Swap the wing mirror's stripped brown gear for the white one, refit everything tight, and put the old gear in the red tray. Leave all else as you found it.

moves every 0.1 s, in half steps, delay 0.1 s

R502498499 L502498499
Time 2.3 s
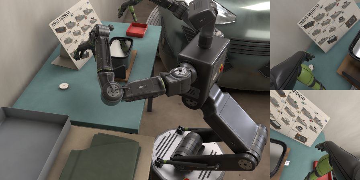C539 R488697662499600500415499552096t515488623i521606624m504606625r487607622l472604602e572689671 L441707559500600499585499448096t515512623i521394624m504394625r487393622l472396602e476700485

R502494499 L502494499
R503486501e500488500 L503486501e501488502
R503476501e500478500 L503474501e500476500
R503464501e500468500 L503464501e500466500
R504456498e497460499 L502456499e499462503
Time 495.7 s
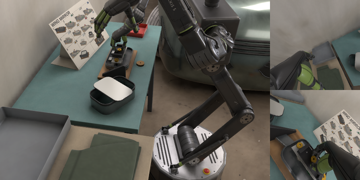C539 R477720611500600500400500493017t514530624i524563625m506562624r490540561l479540555e530645681 L486612458501600500600499509096t515512623i521394624m504394625r487393622l472396602e553622443

R500498500503614501500t503517495i498491497m500493497r500501497l500501498
R500498500503612501500t503519494i498490497m500492497l500501498e423504414
R498496501503612501500t504520493i498489496r500501498l500501498
R498496501503612501500r500501498e447500419
R501498502501612502500i498490497l500501499e457470416
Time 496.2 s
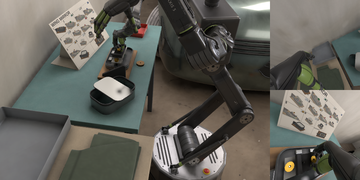C539 R477721610500600500444500583016t513530624i524562625m506561624r490541557l478541552e511648662 L486612457501600500600499509096t515512623i521394624m504394625r487393622l472396602e553622442

R499496503501612502500e466458423
R498496501500614500500r500502499e476478441
R499496503500614500500e484494459
R499496503500614500500e491500474
R497496503501612502500
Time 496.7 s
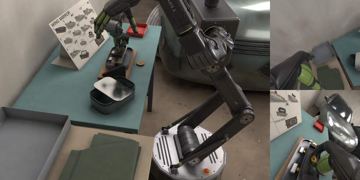C539 R477721610499600501543500590016t513531623i524563625m506562625r490543556l478542551e503643645 L486612457501600500600499509096t515512623i521394624m504394625r487393622l472396602e553622443

R497496503501612502500
R499496503499612503500
R499496503499614503500t506519494i498488496m500490496
R499496503499614503500
R499498503497614503500
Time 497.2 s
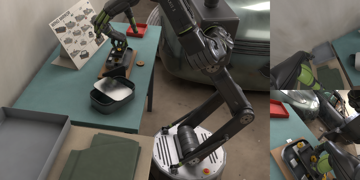C539 R477721610499600502600500509016t514531623i525563626m506562625r490543556l478542551e504648649 L486612457501600500600499509096t515512623i521394624m504394625r487393622l472396602e553622443

R500498504497614503500
R500496504498614501500
R500498504498612501500
R500498504499614503500t502511497i498493498m500496498
R502498504499614503500t500501500i500499500m500499500
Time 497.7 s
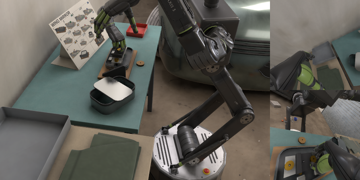C539 R477721611500600502558501419016t516531624i525563625m506561625r490543556l478542551e515650667 L486612457501600500600499509096t515512623i521394624m504394625r487393622l472396602e553622443

R501498502497592503500t500498500i500502500m500502500e559484555
R501496502496550502500t500496500i500504500m500504500
Rt501495500i500506500m500506500r500499502l500499501
Rt501495500i499505500m500506500r500498504l501498503
Rt500498500i499502500r500499503l501498506
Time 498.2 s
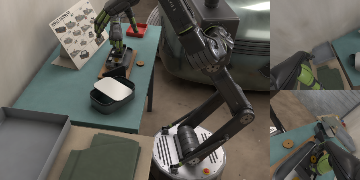C539 R477720611500600500509500400027t515525624i525568626m506567625r490542557l478541552e527648679 L486612458501600500600499509096t515512623i521394624m504394625r487393622l472396602e553622443

R501498502500480500500r500499506l500500504
R501498502500436500500l500500502
R501500502500402500500l500500502
R500500500500388500500r500500502
R501498497500388500500r500500502
